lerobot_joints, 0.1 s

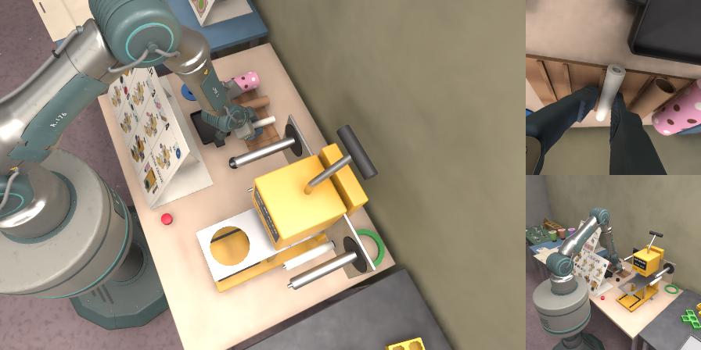R joints 6 52 114 -29 -21 40, 632 -20 788, 53 12 -84, 20 95 26, 25. Torso joints 210. Base. Camera 265 -456 1763, 27 26 -93, 80 -59 7
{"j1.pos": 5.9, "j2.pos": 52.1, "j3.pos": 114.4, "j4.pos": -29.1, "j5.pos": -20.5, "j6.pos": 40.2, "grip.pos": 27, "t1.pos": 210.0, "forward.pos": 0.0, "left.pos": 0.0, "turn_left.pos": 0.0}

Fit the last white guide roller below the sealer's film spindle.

{"j1.pos": 5.9, "j2.pos": 52.2, "j3.pos": 114.4, "j4.pos": -29.0, "j5.pos": -20.5, "j6.pos": 40.2, "grip.pos": 18, "t1.pos": 210.0, "forward.pos": 0.1, "left.pos": -0.1, "turn_left.pos": 0.0}
